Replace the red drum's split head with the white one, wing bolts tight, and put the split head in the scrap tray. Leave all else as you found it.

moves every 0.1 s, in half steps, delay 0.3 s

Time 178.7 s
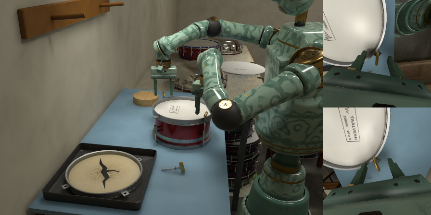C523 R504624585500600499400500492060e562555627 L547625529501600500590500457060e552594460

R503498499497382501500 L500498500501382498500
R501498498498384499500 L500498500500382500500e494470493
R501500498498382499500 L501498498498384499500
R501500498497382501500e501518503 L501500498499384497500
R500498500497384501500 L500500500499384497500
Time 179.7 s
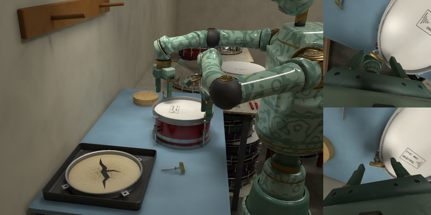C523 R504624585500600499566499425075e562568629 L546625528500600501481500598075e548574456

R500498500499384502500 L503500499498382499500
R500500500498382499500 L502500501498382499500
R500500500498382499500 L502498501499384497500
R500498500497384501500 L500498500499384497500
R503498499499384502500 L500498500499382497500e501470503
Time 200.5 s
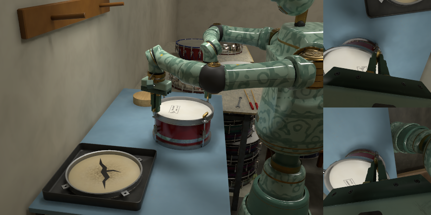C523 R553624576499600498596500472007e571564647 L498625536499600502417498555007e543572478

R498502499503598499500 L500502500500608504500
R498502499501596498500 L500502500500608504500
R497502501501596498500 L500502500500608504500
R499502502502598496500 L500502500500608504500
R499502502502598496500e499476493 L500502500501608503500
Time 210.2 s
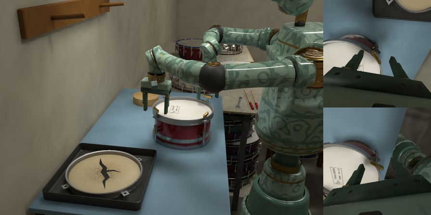C523 R553624576500600498594501535075e571567647 L497625536498600502402498519075e543570477

R500500500499382502500 L502498501500384496500
R500500500498384504500 L500498500502382496500
R501500498498384504500 L501498498502382496500e501470503
R501500498499382502500 L501500498501384498500
R500498500499382502500 L502498501501384498500
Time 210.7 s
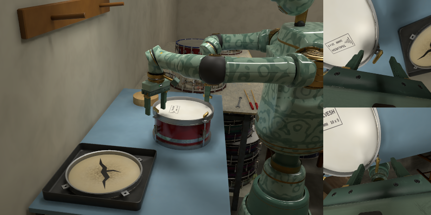C523 R553624576500600498510502599075e571577647 L497625536499600502439501420075e542564478

R500498500499384502500e506540492 L502498501502382496500
R502500501499384502500 L503498499502382496500
R501500498499384502500 L503500499502384496500
R501500498499384502500 L502500501502384496500e503472512
R500500500499390502460 L500498500501390498460
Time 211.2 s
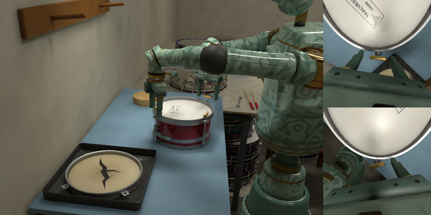C523 R553624576500600498415501553075e572586645 L497625536499600502545502411075e543557479

R500500500499432502460 L500498500501432498460
R500498500500476500460 L502498501500478500460
R501500498500498500465e502506496 L501500498500498500466
Re502506496 L501500498500500500500
hold
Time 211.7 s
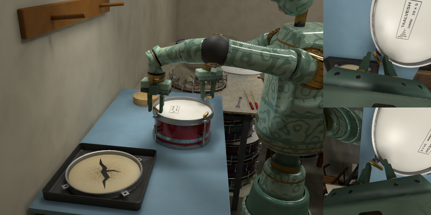C523 R553624576501600498405500470022e574595642 L497625536499600502597502475030e543550482

R502500501500508500500 L500500500500508500500
R502500501501550498500 L500500500499550502500
R502500501501594498500e494470513 L500500500500594504500
R504500500501616498500 L498500499500614504500
R504500500502620496500e492460512 L497498501500618504500
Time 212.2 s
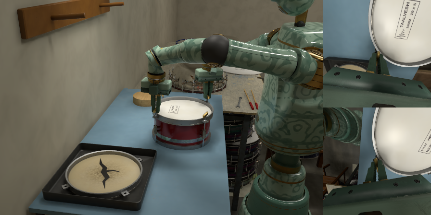C523 R553624576500600498403499478007e574595642 L498625536499600502595501469007e543551482

R504500502502620496500 L496498500499618506500
R505500503502622496500 L496498498499618506500
R505500503503622495500e494460508 L498498499499620506500e500520491
R505500503501620494500 L498498499502620505500
R506502501500620496500 L497498501502618505500
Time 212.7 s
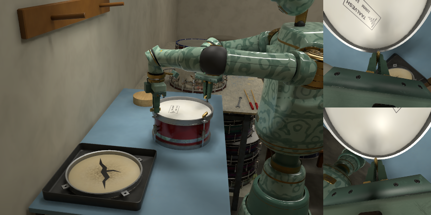C523 R553624576498600498433501575007e573586645 L498625536500600502519501402007e543558480

R506502501502620496500 L497498501502616505500
R506502501503622495500 L499498502502616505500
R506502501501622494500e497468503 L500498500502618505500
R504502500500620496500 L502498501500618504500
R504502500502620496500 L504498502501618503500
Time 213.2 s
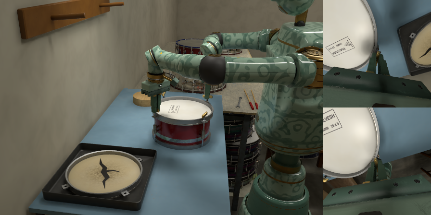C523 R553624576498600498538502592007e571575647 L497625536499600501420500440007e542564478

R504502500501620498500 L504498502501618503500e499516502
R504502500501620498500 L505498503500618504500
R503502499501620498500 L505498503500618504500
R503502499501620498500e499468493 L505498504500618504500
R503502499502620496500 L505498504500618504500
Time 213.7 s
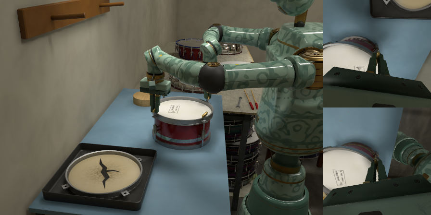C523 R553624576499600498600501505007e570565647 L497625536499600502411499545007e542571478

R503502499502618496500 L505498504500618504500
R503502499503618497500e498466490 L505498503500618504500
R502502501503620497500 L505498503500618504500
R502502501502620496500 L504498502501618503500
R502502501501618498500 L504498502501618503500
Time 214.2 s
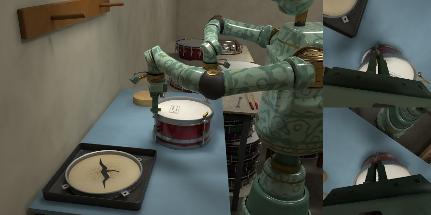C523 R553624576499600498548499412007e571555646 L497625536499600501500499600007e543576479

R502502501502618496500e500468485 L502498501500618504500
R503502503503612497540 L502498501500608504540
R503502503503570499540 L500498500501568503540
R503502503501524498540 L500498500502524501540
R502498501500504500520 L502498501500504500517
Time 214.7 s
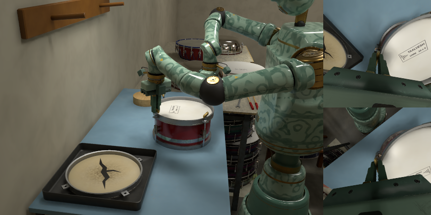C523 R553624575500600498442498418007e571545643 L498625536499600501589500545007e544582480

R500498500500500500500
hold
L500500500
hold
hold
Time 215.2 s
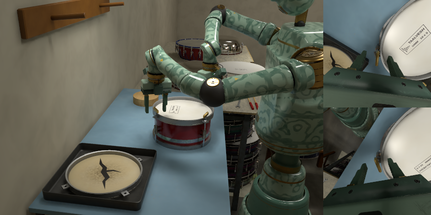C523 R553624576500600498426499432060e571542642 L497625536499600502597501526060e544583481

hold
R501500498499450502515 L503498499501450498515
R500500500497400501500 L502498501501400498500
R500498500497384501500 L500498500501384498500
R500498500497384501500e498544514 L502500501502384496500
R500498500499382502500 L502498501502382496500
R498500499499382502500 L501498498501382498500
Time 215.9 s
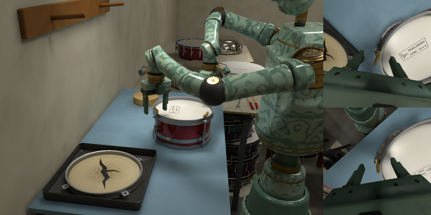C523 R553624576500600498456498410075e571546643 L497625536499600502581500559075e544582480

R500500500499382502500 L501498498501382498500
R500500500499382502500 L502500501502382496500
R500498500499382502500 L502500501502382496500
R500500500497384501500 L500498500502384496500
R501500498497384501500 L501498498502384496500
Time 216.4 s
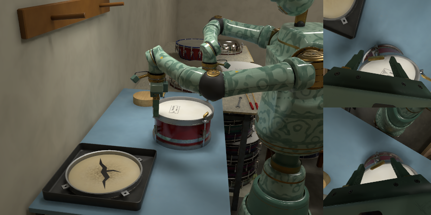C523 R553624576500600498561499421075e570556646 L497625536499600502483498599075e543576478

R501500498499382502500e501540503 L502498501502382496500
R500498500499382502500 L502500501502384496500
R502500501499384502500 L502498501499384497500
R503500499499384502500 L503498499500382496500
R501500498499382502500 L502498501502382496500e500470500
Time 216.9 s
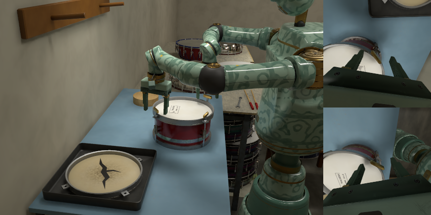C523 R553624576500600498598500519075e570566647 L497625536499600502404498528075e543571477

R500500500497382501500 L500498500502384496500
R500500500497384501500e505542498 L500498500502384496500
R500500500498384504500 L502500501502382496500
R501498498498382504500 L503500499501382498500
R501498498499382502500 L501498498499384497500
